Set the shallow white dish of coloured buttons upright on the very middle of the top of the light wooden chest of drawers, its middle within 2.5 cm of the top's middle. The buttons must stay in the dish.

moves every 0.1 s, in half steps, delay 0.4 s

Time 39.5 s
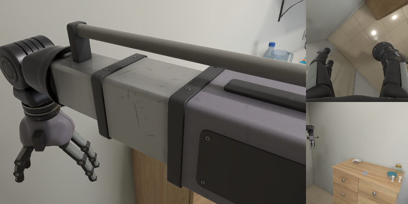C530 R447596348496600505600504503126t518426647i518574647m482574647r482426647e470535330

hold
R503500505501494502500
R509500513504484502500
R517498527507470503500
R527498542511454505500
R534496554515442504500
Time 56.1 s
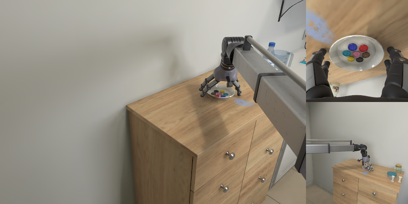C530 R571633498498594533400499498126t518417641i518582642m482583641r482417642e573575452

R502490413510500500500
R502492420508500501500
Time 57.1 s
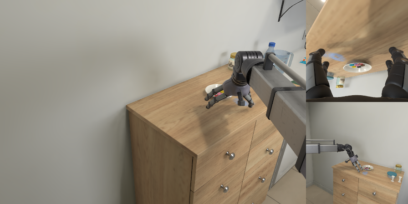C530 R572629467498588547400499498126t518416641i518584641m482584641r482417641e574575413

hold
hold
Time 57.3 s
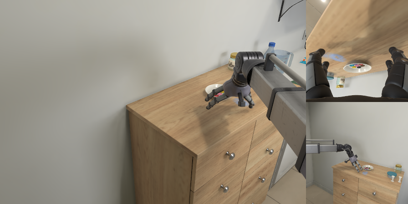C530 R572629467498588547400499498126t518416641i518584641m482584641r482417641e574575413

hold
hold
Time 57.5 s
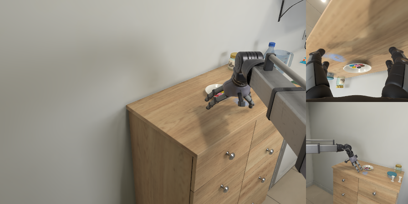C530 R572629467498588547400499498126t518416641i518584641m482584641r482417641e574575414

hold
hold
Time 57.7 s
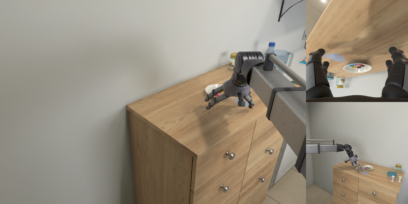C530 R572629467498588547400499498126t518416641i518584641m482584641r482417641e574575414

hold
hold
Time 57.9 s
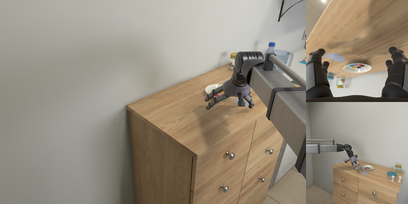C530 R572629467498588547400499498126t518416641i518584641m482584641r482417641e574575414

hold
hold
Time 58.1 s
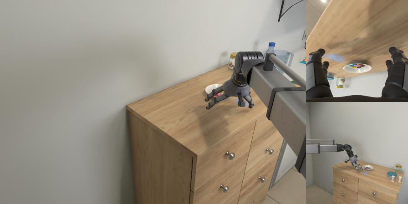C530 R572629467498588547400499498126t518416641i518584641m482584641r482417641e574575414

done
